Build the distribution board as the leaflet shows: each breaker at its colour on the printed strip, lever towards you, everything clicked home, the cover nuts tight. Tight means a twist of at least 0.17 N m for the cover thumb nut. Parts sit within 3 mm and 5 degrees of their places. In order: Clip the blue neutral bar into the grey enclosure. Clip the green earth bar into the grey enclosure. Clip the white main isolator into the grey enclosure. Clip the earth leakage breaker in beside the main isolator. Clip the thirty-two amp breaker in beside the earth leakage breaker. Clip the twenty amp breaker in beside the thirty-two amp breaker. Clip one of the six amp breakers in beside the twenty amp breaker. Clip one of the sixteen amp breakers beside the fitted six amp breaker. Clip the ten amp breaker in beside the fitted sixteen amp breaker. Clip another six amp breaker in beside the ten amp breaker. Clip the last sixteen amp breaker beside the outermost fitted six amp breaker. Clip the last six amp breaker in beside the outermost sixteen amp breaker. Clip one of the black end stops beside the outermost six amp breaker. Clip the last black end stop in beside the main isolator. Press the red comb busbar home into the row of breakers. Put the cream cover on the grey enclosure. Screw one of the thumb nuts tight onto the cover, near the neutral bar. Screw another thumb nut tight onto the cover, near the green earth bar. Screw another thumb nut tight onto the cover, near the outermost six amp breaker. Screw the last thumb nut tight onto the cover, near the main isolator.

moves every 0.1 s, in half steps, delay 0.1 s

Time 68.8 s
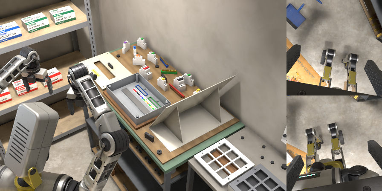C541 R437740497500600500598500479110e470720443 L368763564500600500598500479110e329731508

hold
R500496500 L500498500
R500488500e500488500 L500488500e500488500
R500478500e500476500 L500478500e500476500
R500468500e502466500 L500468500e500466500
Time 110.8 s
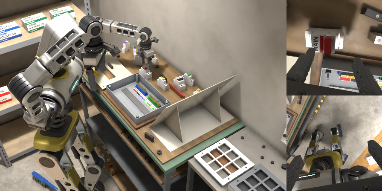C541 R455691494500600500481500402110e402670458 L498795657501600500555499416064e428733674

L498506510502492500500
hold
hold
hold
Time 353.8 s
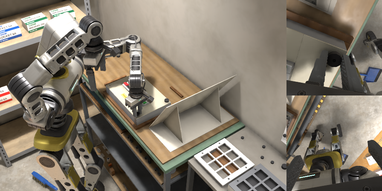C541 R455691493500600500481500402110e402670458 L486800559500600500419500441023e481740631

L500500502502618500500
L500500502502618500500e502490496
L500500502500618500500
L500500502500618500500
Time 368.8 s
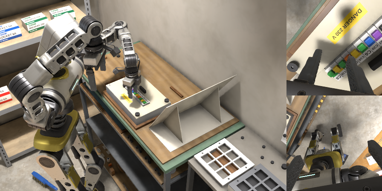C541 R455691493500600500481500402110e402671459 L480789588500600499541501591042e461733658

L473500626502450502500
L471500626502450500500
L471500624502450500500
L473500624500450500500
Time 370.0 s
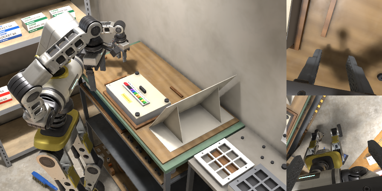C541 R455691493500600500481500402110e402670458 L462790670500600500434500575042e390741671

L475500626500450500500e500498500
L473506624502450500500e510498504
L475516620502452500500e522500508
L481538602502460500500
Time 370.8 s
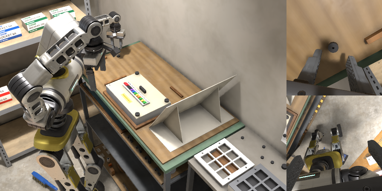C541 R455691494500600500481500402110e402670458 L451801715500600499402500522042e394742672

L504512502502500500500
hold
hold
L502518500500508500500
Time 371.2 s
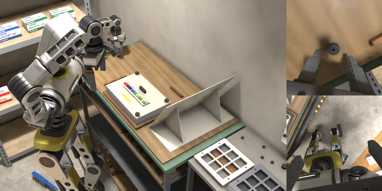C541 R455691493500600500481500402110e402670458 L452806716500600500402500521042e395743673

L502538502500516500500
L502550502
L502550502502504500500e508516500
L502532500
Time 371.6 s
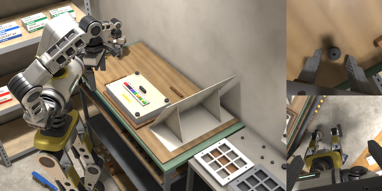C541 R455691493500600500481500402110e402670458 L452813717500600500404500528042e396744673

L500510500
hold
L500500500500500500491
L500500500
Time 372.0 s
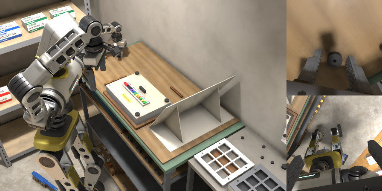C541 R455691493500600500481500402110e402670458 L452817717500600501404500529042e397746673

hold
hold
L500500500500500500467
hold
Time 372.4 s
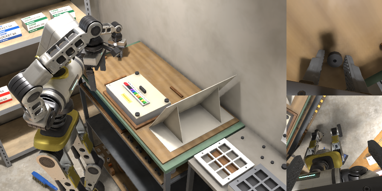C541 R455691493500600500481500402110e402670458 L452817717500600501404500529033e397746673

hold
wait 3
L500470500
L500438500
L498414500
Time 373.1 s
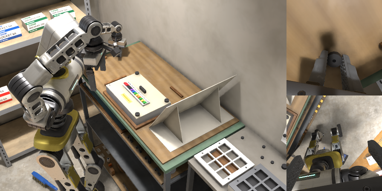C541 R455691494500600500481500402110e402670458 L452815717500600501404500529023e396745673

L500398498498498500500
L502392490498494500500e494482500
L504396476500486500500e494488500
L508410448500468500500
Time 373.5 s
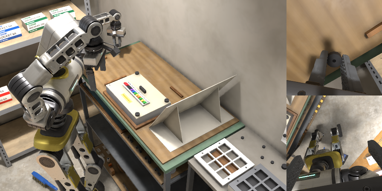C541 R455691493500600500481500402110e402670458 L452793716500600500404500527023e394741673

L513428420500450500500e478472496
L519458394500434502500e474460490
L523484376498424502500e478470492
L523496370498420500500e488492496
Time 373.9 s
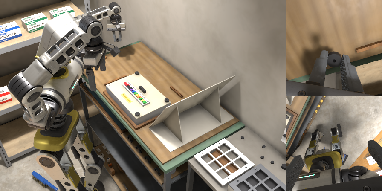C541 R455691493500600500481500402110e402670458 L455778700500600502400500492023e390735671

L523500372498420498500
L523502370496420498500
L523504370496420500500e526500508
L523502372498420500500e542510514
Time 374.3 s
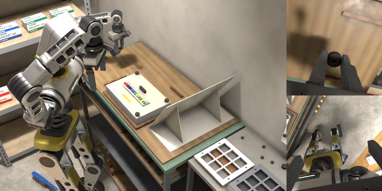C541 R455691493500600500481500402110e402670458 L460777672500600501422501438023e389734671

L523502374498422500500e554510516
L523500378498424500500
L521502380498426500500
L521502382498428500500
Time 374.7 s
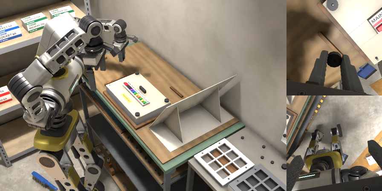C541 R455691494500600500481500402110e402670458 L465777645500600501469501405023e400734674

L521502382498428500500
L521500380498426500500
L521500380498426498500
L521502380498426498500
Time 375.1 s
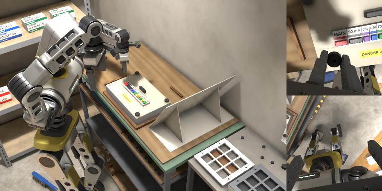C541 R455691493500600500481500402110e402670458 L469777620499600501523501403023e424734674

Re502500500 L521502380498426500500e643506443
L523504380498426500500e637502427
L523512382498428498500e623502415
L517526396498436500500
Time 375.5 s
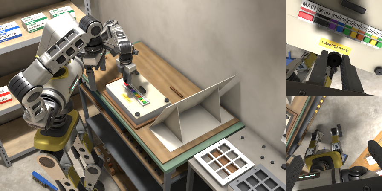C541 R455691494500600500481500402110e402670458 L474778594500600501571501429023e455735662

L511540428498454500500
L508544460498472500500
L504528484
hold
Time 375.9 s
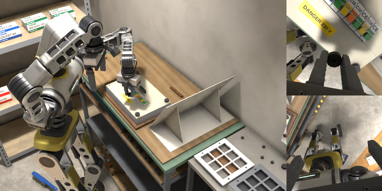C541 R455691493500600500481500402110e402670458 L477785578499600500591500459023e470739649

hold
hold
hold
B500500502
B500500509
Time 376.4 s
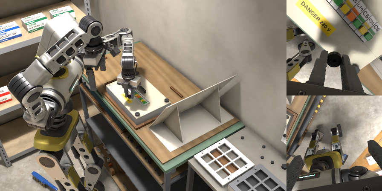C541 R455691493500600500481500402110e402670458 L477786577500600500591500459023e470739649

B500500521
B500500535
L500500502500498500500 B500500548
R500500502 B500500558
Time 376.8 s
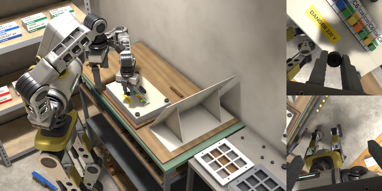C541 R459691499500600500488500401110e408670459 L474786584500600500594500467023e464739653

R500500502 B500500565
R500500502 L498500500 B500500571
B500500574
R500500502 B500500574
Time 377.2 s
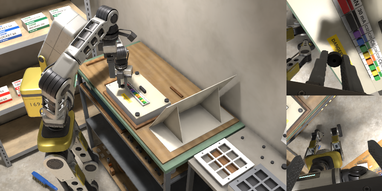C541 R468691514500600500509500400110e425670464 L465786600500600500599500488023e442739666

B500500571
B500500566
L500500500 B500500559
B500500549
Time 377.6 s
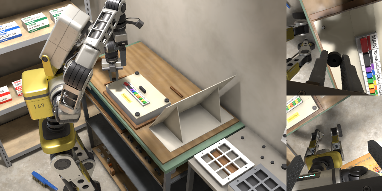C541 R474691532500600500530500405110e442670474 L453786615500600499600500509023e416739674

R500500498 B500500537
B500500525
L502500498 B500500512
R500500498
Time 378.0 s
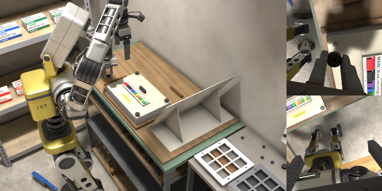C541 R475691540500600500539500408110e451670481 L445786621500600499598500519023e400739676

hold
hold
R500500500
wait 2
L500520500
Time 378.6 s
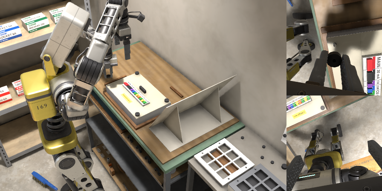C541 R475691540500600500539500408110e451670481 L446786621500600500598500519023e400739676

L500536500
L500526500
L500510500
hold
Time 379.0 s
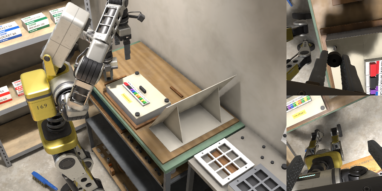C541 R475691540500600500539500408110e451670481 L446791621500600500598500519023e400741676

hold
L500522500
L500542502502500500500
L500540502
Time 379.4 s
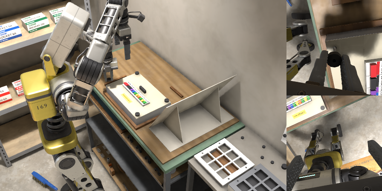C541 R475691540500600500539500408110e451670481 L446793621500600500598500519023e400742676

L500526500
L500512500
L500504500
hold
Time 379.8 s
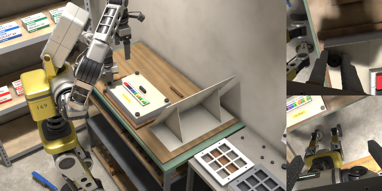C541 R475691540500600500539500408110e451670481 L446799621500600500598500519023e399745676

hold
L500504500
L500508500
hold
L500504500500506500500
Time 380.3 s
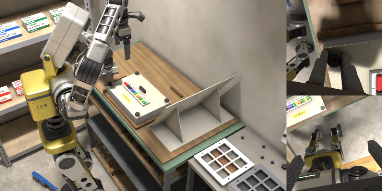C541 R475691540500600500539500408110e451670481 L446800621500600500598500519023e399746676

L500504500500530500500
L500504500500560500500
L500504500500588500500
L500504498500608500500e500492502
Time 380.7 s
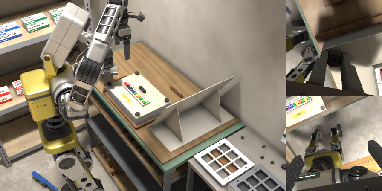C541 R475691540500600500539500408110e451670481 L446800621500600500600500496023e399745676

L500504498500618500500
L500504498500620500500
L500504498498620500500
L500504498498620500500e500492500
